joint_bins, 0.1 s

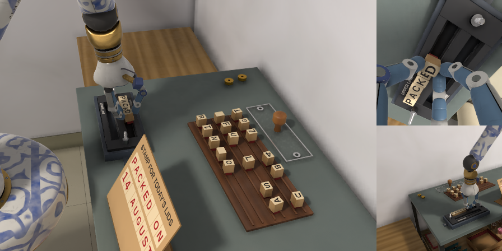R joints -13 32 36 121 -44 36 -98, 374 260 863, 12 -2 -99, -99 2 -12, 16, tips 0 -29 147, 8 4 148, -8 5 147. Torso joints 526. Base. Camera 270 -631 1499, 23 76 -61, 96 -27 3

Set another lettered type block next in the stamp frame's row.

127 129 127 128 127 127 129 1 128 128 128 128 128 128 128 128 128 128 128 128 128
